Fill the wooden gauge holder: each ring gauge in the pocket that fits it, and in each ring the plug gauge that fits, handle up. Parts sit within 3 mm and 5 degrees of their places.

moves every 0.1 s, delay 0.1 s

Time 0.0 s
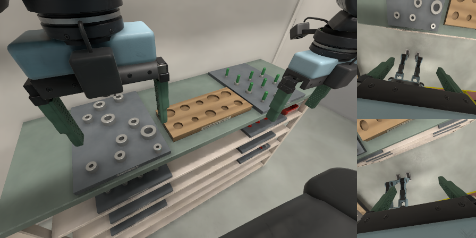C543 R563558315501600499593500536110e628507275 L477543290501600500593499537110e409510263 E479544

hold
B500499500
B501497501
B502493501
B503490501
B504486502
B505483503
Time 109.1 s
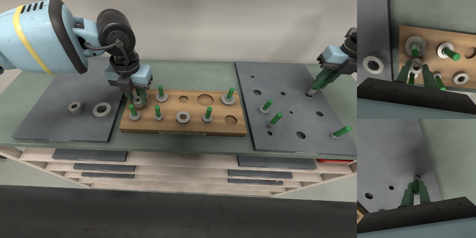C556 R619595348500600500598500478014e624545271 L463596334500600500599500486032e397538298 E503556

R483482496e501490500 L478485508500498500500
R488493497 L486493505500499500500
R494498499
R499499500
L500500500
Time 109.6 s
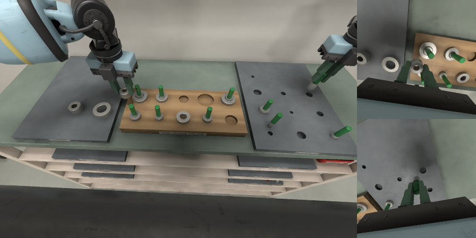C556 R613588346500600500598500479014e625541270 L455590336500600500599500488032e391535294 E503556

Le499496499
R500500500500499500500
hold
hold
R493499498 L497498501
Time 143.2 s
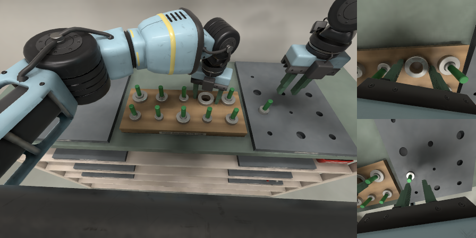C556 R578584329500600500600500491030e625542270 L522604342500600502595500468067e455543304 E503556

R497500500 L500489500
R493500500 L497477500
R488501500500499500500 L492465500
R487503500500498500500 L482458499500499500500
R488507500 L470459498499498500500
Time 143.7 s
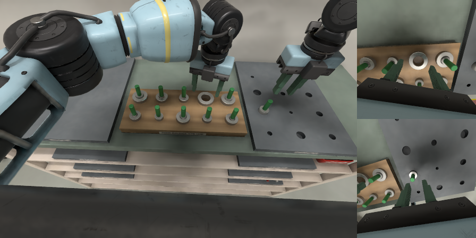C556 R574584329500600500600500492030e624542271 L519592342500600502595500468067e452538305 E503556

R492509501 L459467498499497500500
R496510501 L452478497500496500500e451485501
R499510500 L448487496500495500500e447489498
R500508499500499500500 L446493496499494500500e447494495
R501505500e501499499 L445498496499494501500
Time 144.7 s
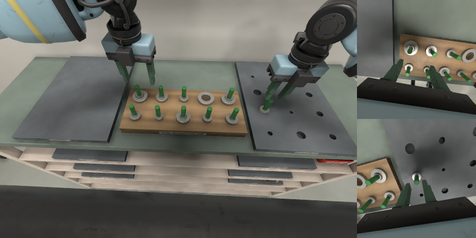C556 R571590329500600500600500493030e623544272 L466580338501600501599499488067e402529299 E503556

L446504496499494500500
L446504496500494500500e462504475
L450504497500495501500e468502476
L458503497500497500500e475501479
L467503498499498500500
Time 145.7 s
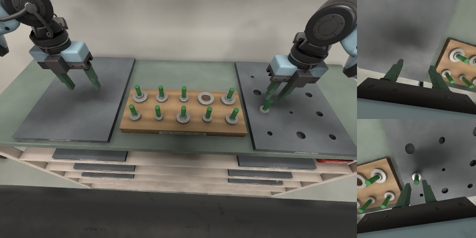C556 R571591329500600500600500493030e623544272 L427583335500600500600500500067e374533280 E503556

hold
hold
R500504500
R500509500
R500514500
R500516500
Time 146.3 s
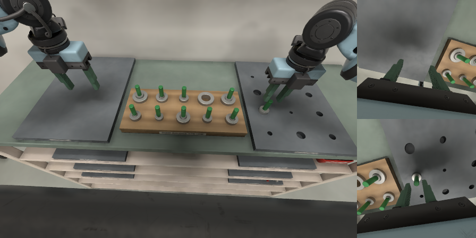C556 R571593329500600500600500493030e623545272 L427583335500600500600500500067e374533280 E503556

R500516500
R500515500
R500511500
R500508500
hold
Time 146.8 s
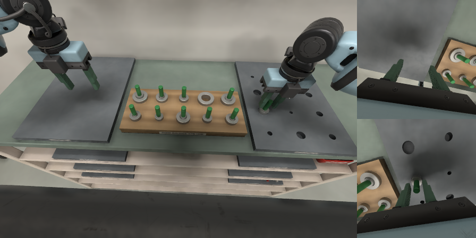C556 R571601329500600500600500493030e623548272 L427583335500600500600500500067e374533280 E503556

R500501500
hold
hold
R500500500500500500470
hold
hold
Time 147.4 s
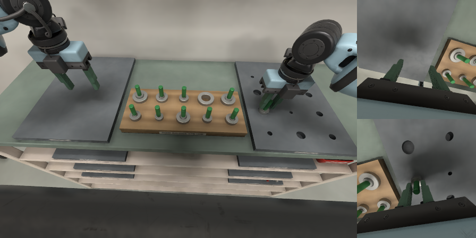C556 R571601329500600500600500493016e623548272 L427583335500600500600500500067e374533280 E503556

hold
R500496500
R500489500
R498477501
R494465501
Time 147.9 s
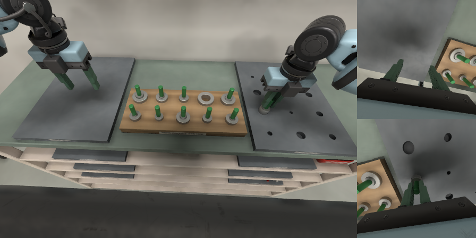C556 R571598329500600500600500493015e623548272 L427583335500600500600500500067e374533280 E503556

R490464502
R488473503500499500500e493486508
R491486502
hold
hold
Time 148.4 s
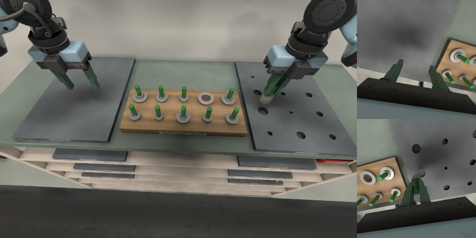C556 R567585330500600500600500494015e620541275 L427583335500600500600500500067e374533280 E503556

hold
hold
R497494501
R492489502501499500500
R479486504501498500500
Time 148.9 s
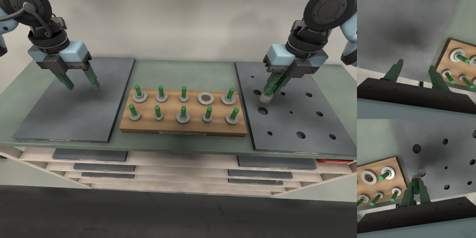C556 R566583330500600500600500494015e620541276 L427583335500600500600500500067e374533280 E503556

R466487507500497500500
R456489510500495500500
R452492510501494500500
R450494510501493500500e463492524
R451495510501493500500
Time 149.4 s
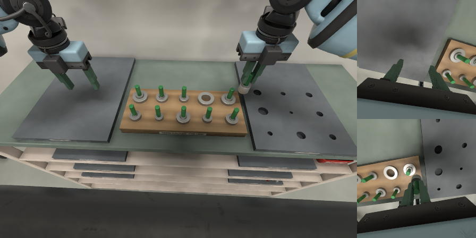C556 R546578334500600501600500502015e607539286 L427583335500600500600500500067e374533280 E503556

R453500510501494500500
R457508510501495500500
R468517507
R481522504500499501500
R491522502500499501500
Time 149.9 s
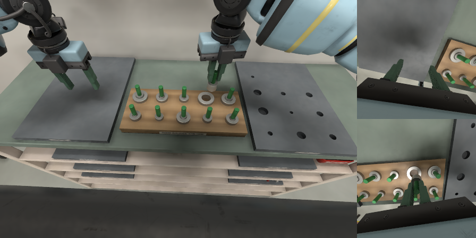C556 R524582339500600502599499511015e588538296 L427583335500600500600500500067e374533280 E503556

R498518501
R500512500
R500508500
hold
hold
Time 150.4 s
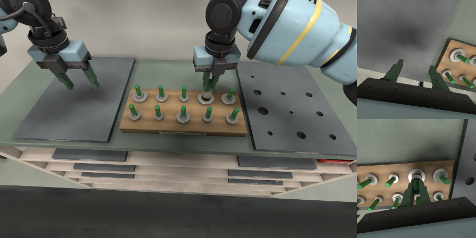C556 R523590340500600502599500512015e587543296 L427583335500600500600500500067e374533280 E503556

hold
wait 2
R500499500499500500500
R500500501
R500501501499500499500
R500503500
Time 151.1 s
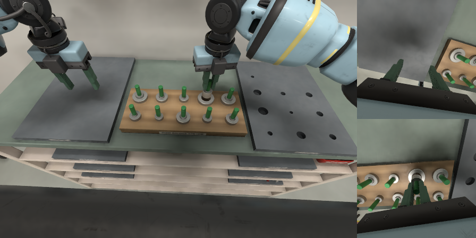C556 R523590340500600501599500512015e586543296 L427583335500600500600500500067e374533280 E503556

R500505500e500499500
R500508500e501501500
R500510500e502504499
R500513500e500506500
R500512501
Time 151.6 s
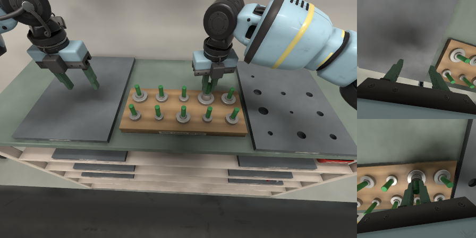C556 R523594340501600500599499512015e586544296 L427583335500600500600500500067e374533280 E503556

R500511500
R500506500
hold
hold
hold
R500500500500500500516
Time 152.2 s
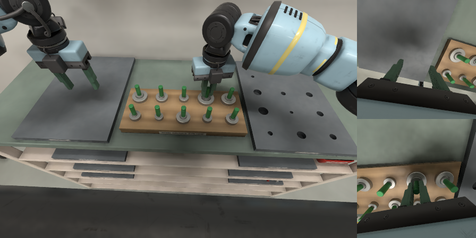C556 R523598340500600500599499512015e586546296 L427583335500600500600500500067e374533280 E503556

hold
hold
hold
R500497500
R500490500
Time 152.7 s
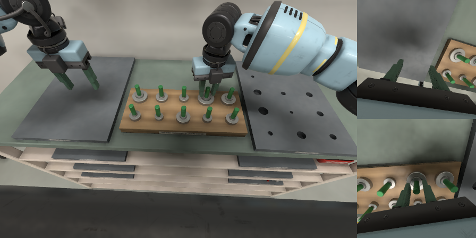C556 R523598340500600500599500512031e586546296 L427583335500600500600500500067e374533280 E503556

R502478499
R505466498
R515461496500502500500
R527464494500503500500
R539474491500504500500e531486487
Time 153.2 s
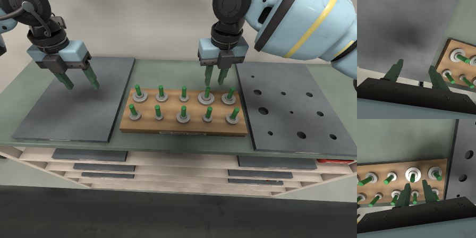C556 R527583339500600501600499510031e589540296 L427583335500600500600500500067e374533280 E503556

R547486489499505500500e539492481
R551497488499506500500e541500478
R550505488500506500500e541506475
R550508489500507500500e537506474
R550508489500507500500e535505472
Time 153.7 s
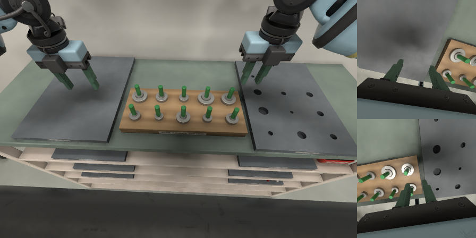C556 R553578333500600501600500500031e609538285 L427583335500600500600500500067e374533280 E503556

R545509489500506500500e530505473
R538509490499504500500e524506477
R530505494500503500500e517502482
R524505495
R517502496500501500500
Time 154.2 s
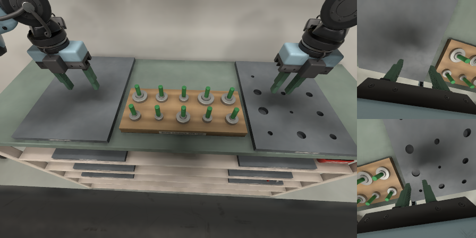C556 R573583328500600500600500491031e623540272 L427583335500600500600500500067e374533280 E503556

R511503497
R505502499
hold
R500500500
hold
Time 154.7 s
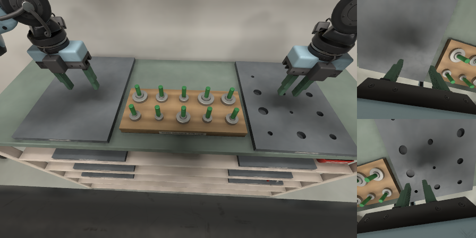C556 R577584327500600500600500490031e626541268 L427583335500600500600500500067e374533280 E503556

hold
hold
hold
hold
hold
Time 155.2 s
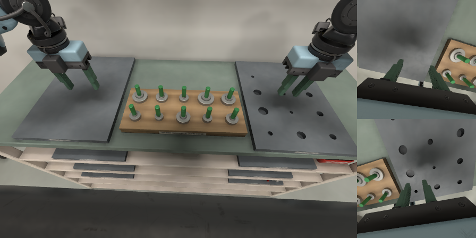C556 R577584327500600500600500490031e626541268 L427583335500600500600500500067e374533280 E503556

done
